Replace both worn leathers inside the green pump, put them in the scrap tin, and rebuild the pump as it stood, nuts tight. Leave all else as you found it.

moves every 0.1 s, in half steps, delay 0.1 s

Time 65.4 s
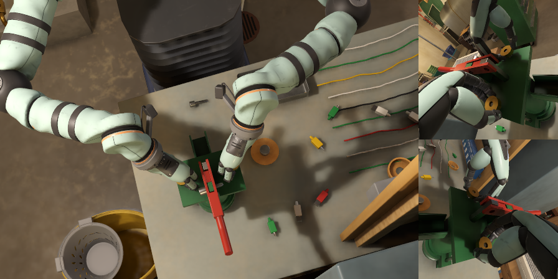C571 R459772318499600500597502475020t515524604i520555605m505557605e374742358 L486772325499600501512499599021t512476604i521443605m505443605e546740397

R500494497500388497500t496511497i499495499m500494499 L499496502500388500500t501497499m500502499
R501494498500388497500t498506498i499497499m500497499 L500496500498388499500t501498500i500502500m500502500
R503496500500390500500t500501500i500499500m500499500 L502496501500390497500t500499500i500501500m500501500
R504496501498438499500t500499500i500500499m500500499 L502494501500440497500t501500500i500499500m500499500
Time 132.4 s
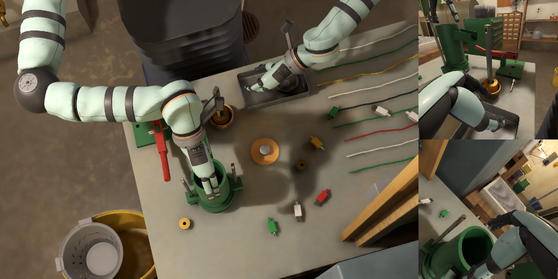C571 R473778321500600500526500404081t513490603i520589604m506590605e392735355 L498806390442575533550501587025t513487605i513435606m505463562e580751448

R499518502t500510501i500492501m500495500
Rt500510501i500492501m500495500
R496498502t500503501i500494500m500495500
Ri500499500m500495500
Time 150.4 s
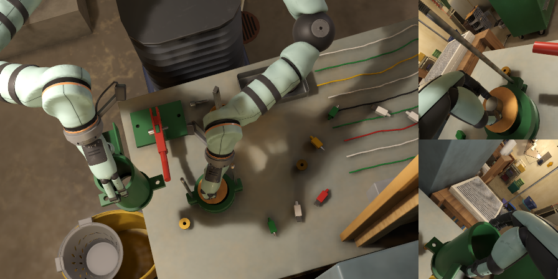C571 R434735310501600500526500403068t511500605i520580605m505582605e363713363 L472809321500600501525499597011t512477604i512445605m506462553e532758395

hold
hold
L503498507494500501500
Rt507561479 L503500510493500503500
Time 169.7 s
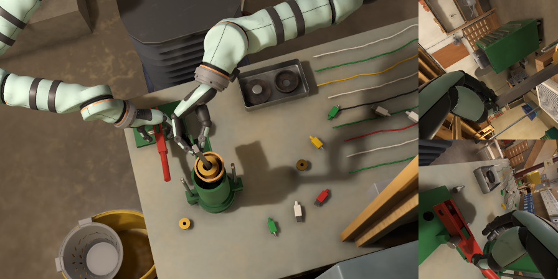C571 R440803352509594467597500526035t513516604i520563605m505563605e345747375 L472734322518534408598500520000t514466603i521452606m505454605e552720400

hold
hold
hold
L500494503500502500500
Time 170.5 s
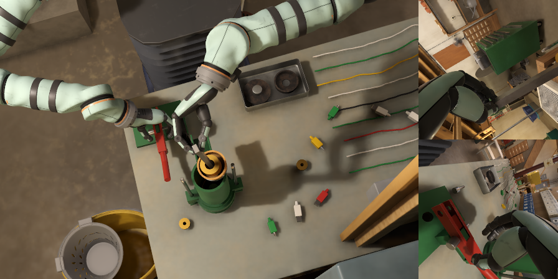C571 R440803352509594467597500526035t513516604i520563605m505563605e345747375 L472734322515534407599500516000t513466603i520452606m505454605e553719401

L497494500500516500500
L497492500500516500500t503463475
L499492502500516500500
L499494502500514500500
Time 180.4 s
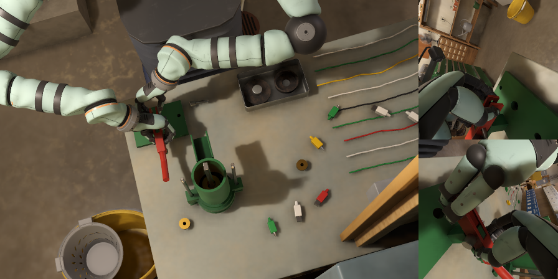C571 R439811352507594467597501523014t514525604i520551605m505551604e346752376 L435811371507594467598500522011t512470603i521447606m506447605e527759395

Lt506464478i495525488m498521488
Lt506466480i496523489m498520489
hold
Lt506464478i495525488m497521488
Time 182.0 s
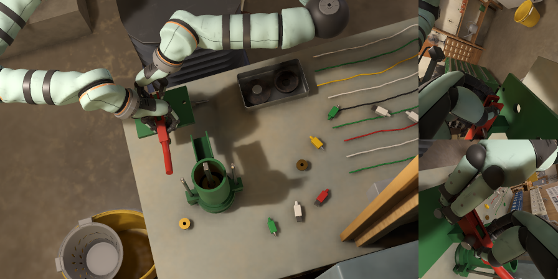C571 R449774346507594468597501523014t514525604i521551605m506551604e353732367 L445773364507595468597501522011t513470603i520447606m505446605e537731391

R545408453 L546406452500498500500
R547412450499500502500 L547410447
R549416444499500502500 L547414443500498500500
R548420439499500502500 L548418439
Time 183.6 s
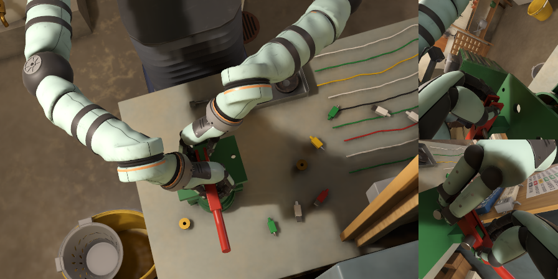C571 R478741302505595470597503525014t513524604i521551605m505551605e403717356 L473740321504595470597503524011t513470603i521447606m505447605e538718392

R498494506 L501492506
hold
R497494508498502506500 L500494507500500503500
R494496508497502508500 L498496510498500506500
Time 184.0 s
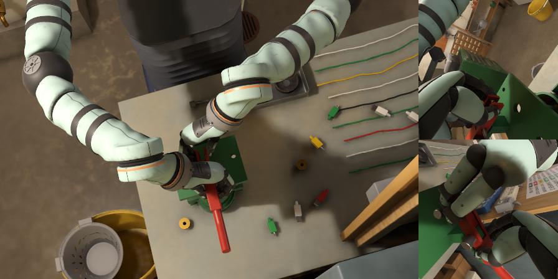C571 R478742302503595470597504524014t514524604i521551605m505551605e403717356 L474740321503595470597504523011t513470603i521447606m505446605e539718392

R496504509498502506500 L499502509
R497512508 L500510507t508457468
R497518508499500502500 L498516506
R497518508 L498518506
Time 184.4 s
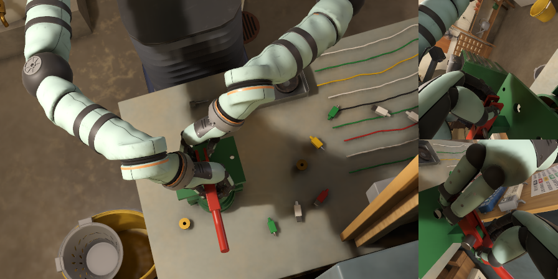C571 R478746303501595469597506524014t514524604i521551605m505551605e402719355 L473745321501595469597506523011t513470603i521447606m505446605e540721393

R497518508 L498518506
R499518509 L500518507
R499518509 L499518509
R499518509 L500516507
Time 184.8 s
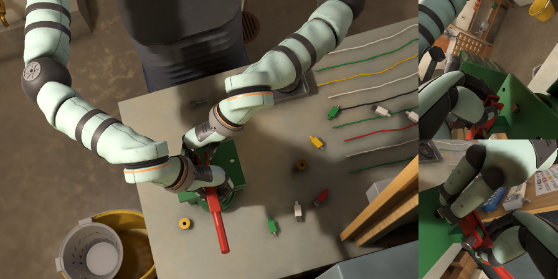C571 R478752303501595469597506524014t514524604i521551605m505551605e401722355 L473751321501595469597506523011t513470603i521447606m505447605e541725393

R497516508 L500516507
R497514508 L500512507
R500504507 L498502506
R500496507 L498494506
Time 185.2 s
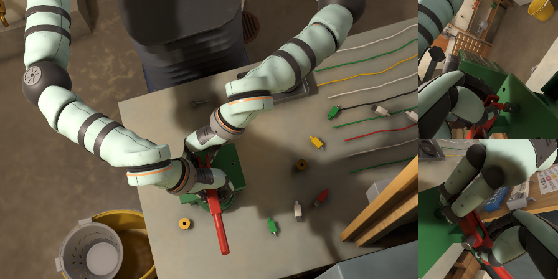C571 R478756303501595469597506524014t514524604i521551605m505551605e400725355 L473754321501595469597506523011t513470603i521447606m505447605e542728393

hold
L500490507t508457469i494532481m498528481
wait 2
Ri494471483 L499490509
hold
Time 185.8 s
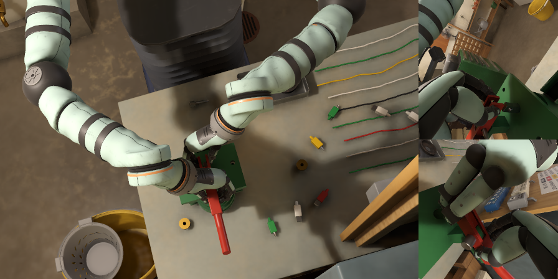C571 R478756303501595469597506524014t514524604i521551605m505551605e400725355 L473754322501595469597506523011t513470603i520447606m506447605e542728393

L499490509
hold
hold
R498498506498500503500 L499498509
R498506506 L499504509498498499500
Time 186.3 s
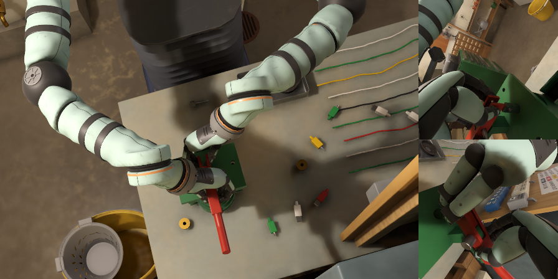C571 R478756303501595469597507524014t514524604i520551605m505551604e400725355 L473755322501595469597506523011t512470603i520447606m506447605e542728393

R498510506 L498508506
R498510506 L498508506
R498504506 L499502509500500500500
R498496506497500500500
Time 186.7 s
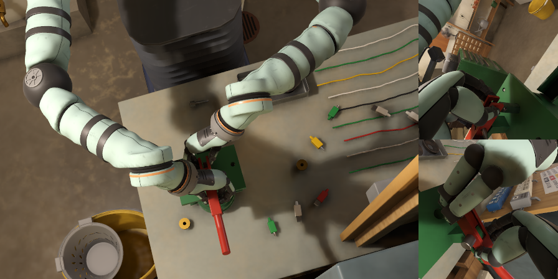C571 R478760303501595469597507524014t514524604i520551605m505551604e399727354 L473758322501595468597507524011t512470603i520447606m506447605e542730394

hold
hold
R499498504499500502500 L498496506500498497500
R499506504499498502500 L498504506
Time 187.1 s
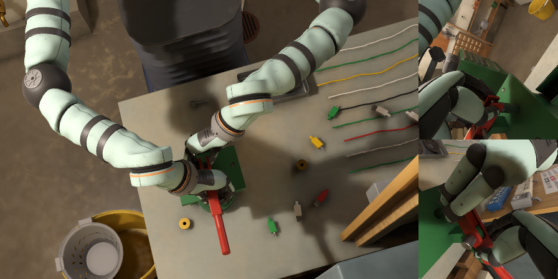C571 R478760303501595468597507525014t514524604i520551605m505551604e399727354 L473759322501595468597507524011t512470603i520447606m506447605e542731394

R498512506 L497508508
R498510506 L497508508500498500500
R498504506 L497502508t508458470i495532481
hold
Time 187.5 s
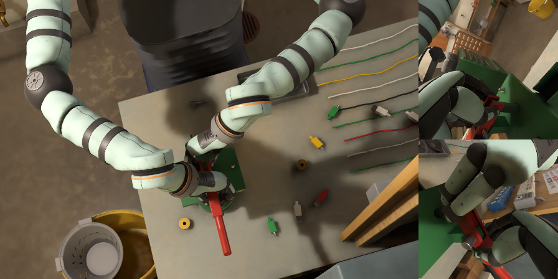C571 R478764303501595468596507526014t514524604i520551605m505551604e399729354 L473762322501595468597507525011t512470603i520447606m506447605e543733394

hold
hold
R499498504t504541476i496477489m499482491 L499498504t506465480i496525487m498522486
Rt501516495i498492497m500493497 Lt502487495i499509497m499508496
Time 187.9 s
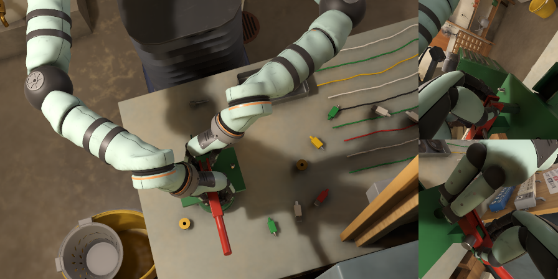C571 R478764304501595468596507525015t513524604i520551605m505551605e399730354 L473762322501595468597508525011t512470603i520447606m506447605e542733394

Rt500499500i500501500m500501500 Lt500501500i500499500m500499500
R499498502i501501500m500501500 Lt500501500i500499500m500499500
Rt500499499i501502500m500502500 Lt500501500i500498500m500498500
Rt500499499i500502500m500502500 Lt500501500i500498500m500498500
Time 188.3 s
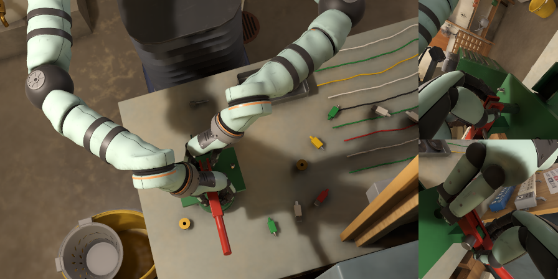C571 R478764303501595468596508525020t513521604i520554605m505553605e399730355 L473762322501595468597507525017t512474604i520444606m506444605e542733394

Rt500495500i500505500m500506500 Lt501506500i499495500m500495500
Rt500494500i499508500m500509500 Lt501509500i499494499m500494499
Rt500496501i500506500m500507501 Lt501509501i500496500m500496500
Rt500499500i500503500m500502500 Lt500504501i500499500m500499500
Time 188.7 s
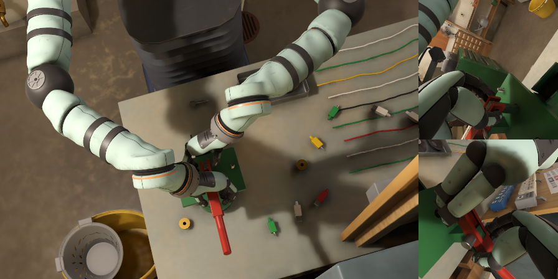C571 R477764303501595468596508525032t513516604i520561605m505561605e399730355 L473762322501595468597507525031t513482604i520439605m506439605e542733394

R499492504t500501500 L499492504
R499472504m500499500e507480500 L499474504t500499500m500501500
R498452503t499498500i500503500m500503500 L500452503t500502500i500498500m500498500
R486446500501504498500t499495500i500506500m500506500 L508440506500498500500t500506500i500494500m500494500
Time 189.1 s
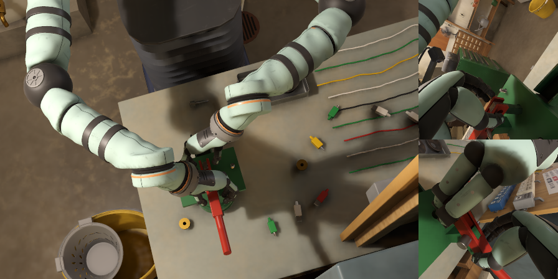C571 R477758303501595468597508525033t513517604i520562606m505562605e399726355 L473756322502595469597507525032t513483604i520439606m506438605e542730394

R470452498504508498500m500506500 L518442510502494501500
R442476496508520499500 L537466514502486501500t500504500
R417502493513534495500 L555498519505478503500
R403534493517546493500 L572530523507466507500
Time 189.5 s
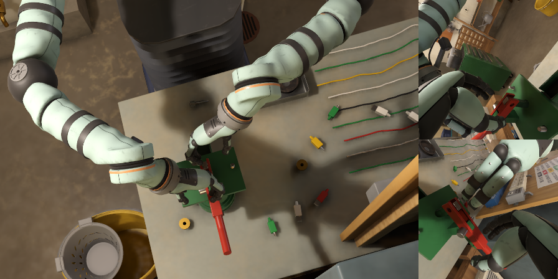C571 R465754302498596473599504510041t512513604i520566605m505566605e388724355 L481751325503595470593508535041t512488605i520434606m506433605e548726397

R401560499520552492500 L582556526509454509500
R413582505522554493500 L585572528511448508500e562516551
R433598509522552493500e436532518 L584580527513446509500
R459608510520550492500 L580586525512444511500
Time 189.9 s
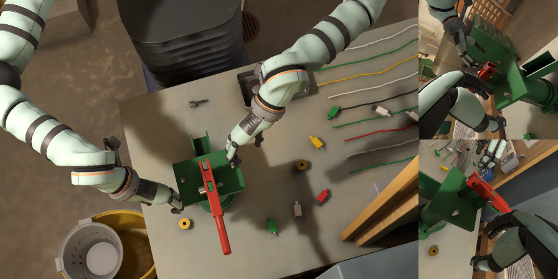C571 R447772303497599490596500471042t512513604i520567605m505567605e369731359 L499767330506598480573510568042t512488605i520434606m506433605e563730409

R484612508517544493500 L576588524510444510500
R508614506511528495500 L572594523511446508500
R527612504504512498500 L568596521511446508500
R536608498 L562600519511446508500
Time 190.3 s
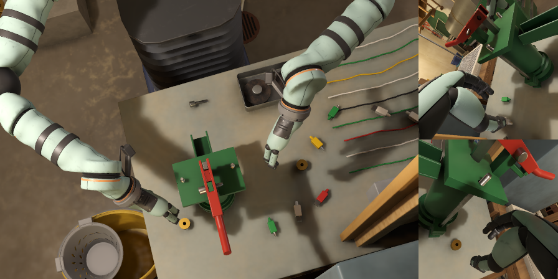C571 R447798304499600500586500450042t512512604i520567605m505567605e370742360 L515788335505599491538507592042t512488605i520434606m506433605e569738417

R537602496 L558602519511446508500
R528580498 L547598516509454509500
R514554500 L535590513505464506500
R504526501 L520572509503478502500
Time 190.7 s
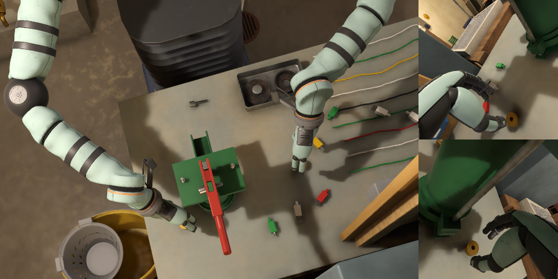C571 R453817303499600500586500450042t512512604i520567605m505567605e379753360 L526812339500600499502501600042t512488605i520434606m506433605e569749421

L508550506503490500500
L500524503
hold
hold
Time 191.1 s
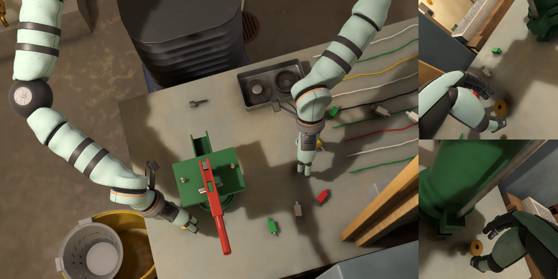C571 R453817303499600499587500450042t512512604i520567605m505567605e379754360 L527817339500600500500500600042t512488605i520434606m506433605e568753422

L499496502
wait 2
L498496499
R499496502
L498498499
hold
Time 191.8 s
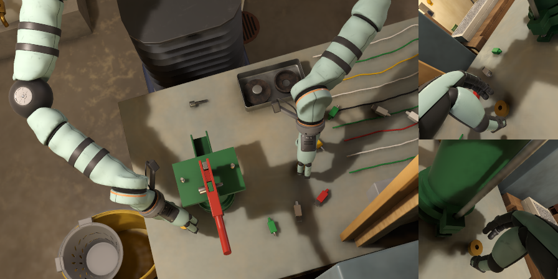C571 R453817303499600499587500450042t512512604i520567605m505567605e379754360 L527817338500600500500500600042t512488605i520434606m506433605e568754421

L499496502
hold
R499500502 L499500502
R501508498501500498500 L500508500
R504514498 L501516498499500502500
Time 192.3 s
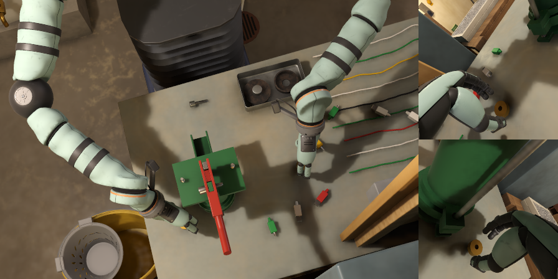C571 R453818302500600499587500450042t512512604i520567605m505567605e380754360 L527818338500600500500500600042t512488605i520434606m506433605e567754421

R501520498 L503520500
R499520502500500500500t500506500i500495500m500495500 L500518503t500494500i500506500m500505500
R500512503 L499514502
R500506503i500495500m500495500 L499508502t500494500i500506500m500505500
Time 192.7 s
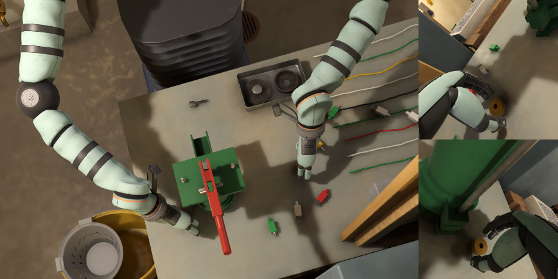C571 R454823302500600500587500450035t512516604i520563606m505563605e382757361 L527823338500600500500500600035t513484605i520438606m506437605e566757421

R499502502t500504500i500494500m500495500 Lt500495500i500507500m500505500
Rt500503500i500494500m500495500 L499500502t500496500i500507500m500505500
Rt500503500i500494500m500495500 L499498502t500496500i500507500m500505500
Rt500503500i500494500m500495500 Lt500496500i500507500m500505500
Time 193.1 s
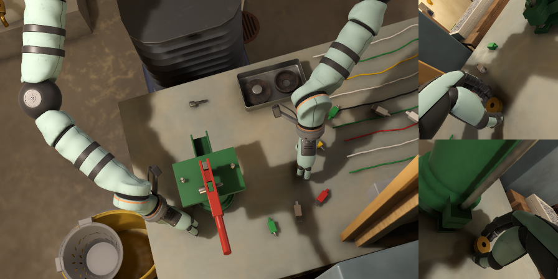C571 R454824302500600500587500450025t513520604i520557606m505558605e382758361 L527824338500600500500500600024t513480605i520444606m506442605e566757421

Rt500504500i500494500m500495500 Lt500501500i500501499m500505500
Rt500501500i500498500m500499500 Lm500503500
R499498504t501509498i499496498m500497498 Lt501491498i499507498m500503499
Rt502517495i498493497m500494497 Lt502482496i499510498m499504498
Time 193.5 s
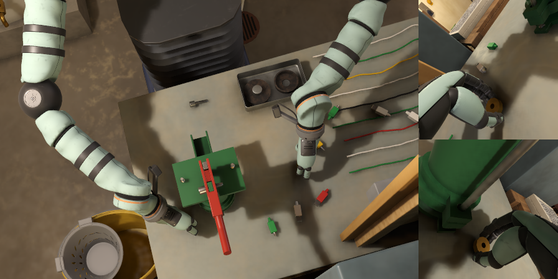C571 R454824302500600500587500450023t512520605i520555606m505556605e382758361 L527823338500600500500500600023t512481605i520446605m506445606e566757421

Rt502521493i498490496m500491496 Lt502482495m499505497
R499496502
R499484502i499489497m499490497 L499486502i498510497m500506498
R499466502e497478493 L499466502t501485496
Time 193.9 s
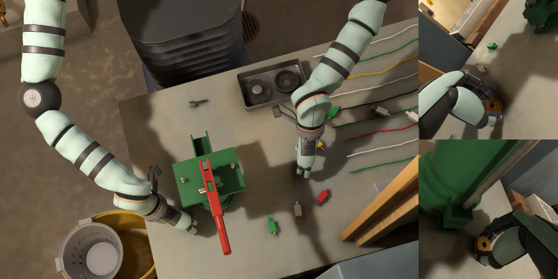C571 R454823302500600500587500450021t512522604i520555605m506555605e382757361 L527823338500600500500500600020t513478604i521446606m505445605e566757421

R490446510500494500500i498489497 L493440500498496499500
R473430525500484500500 L484418498500488500500
R458418539500468500500 L470404494500476500500
R447412548501452498500 L450392487500466500500t502483495i498511496m500507497e477458449
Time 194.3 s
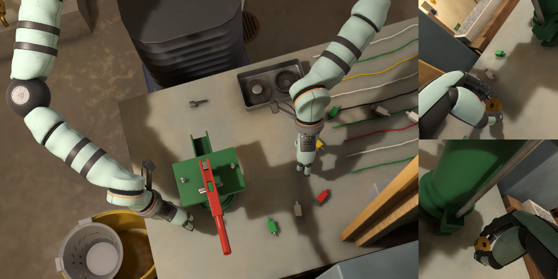C571 R449809306500600499592500461020t512522604i520555605m504555605e372749361 L524807337500600499490501600020t512478604i520446606m505445605e567750419

R448408554503442500500 L435390481500460500500t503481495i498512496m500508497e460452432
R455402554502438501500 L429392479501456498500t503479493i498513495m500509496
R472394551502436501500 L426394477501456498500
R492390543503436500500 L423396478500456500500
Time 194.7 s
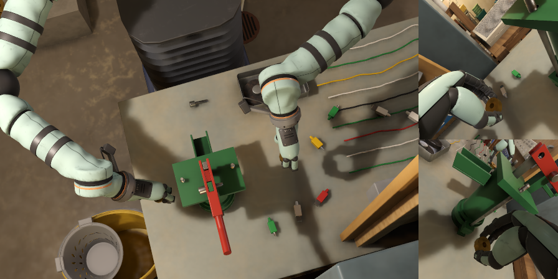C571 R440788317500600499600500505020t512522604i520555605m504555605e362741362 L509784332500600499460501592020t512478604i521447606m506445605e556739404

R521390529503438500500 L421400476500456500500i497512496
R548396515502438501500 L421406476500458500500
R566416500502442501500 L428426481500466500500
R576442490502452501500 L440454485500476500500
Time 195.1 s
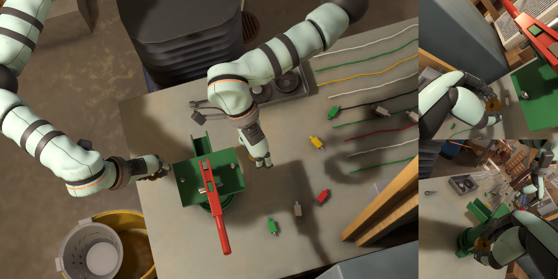C571 R446769320500600500590500544020t512522604i520555605m504555605e377732356 L494767327500600500436500577020t512478604i520447606m506445605e537725391

R570474488500468500500 L458484490498486499500
R549504493500484500500e582508494 L478514497498494499500
R527514497499494502500 L490522500
R509508501497498500500 L496510502t503482495i498512496m499507497
